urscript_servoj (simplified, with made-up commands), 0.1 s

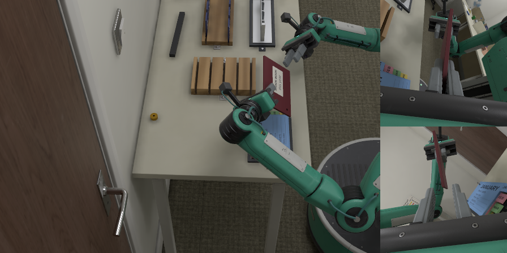R joints -10 11 -8 127 -87 53 -21, 432 -50 164, 37 92 16, 70 -16 -70, 27. L joints 35 27 -21 98 -64 98 -17, 506 111 208, -43 -87 -26, -71 15 68, 6. Torso joints 602. Base. Camera 606 1165 1345, 8 -62 -78, -100 -6 -5
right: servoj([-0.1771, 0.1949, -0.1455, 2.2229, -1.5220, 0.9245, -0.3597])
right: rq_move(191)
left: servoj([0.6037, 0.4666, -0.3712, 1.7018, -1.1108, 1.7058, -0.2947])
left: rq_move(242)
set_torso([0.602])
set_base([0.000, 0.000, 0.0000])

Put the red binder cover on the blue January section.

right: servoj([-0.1418, 0.1706, -0.1925, 2.2079, -1.5791, 0.9025, -0.3303])
left: servoj([0.6036, 0.4664, -0.3709, 1.7005, -1.1099, 1.7060, -0.2950])
left: rq_move(255)
set_base([0.000, 0.000, 0.0001])
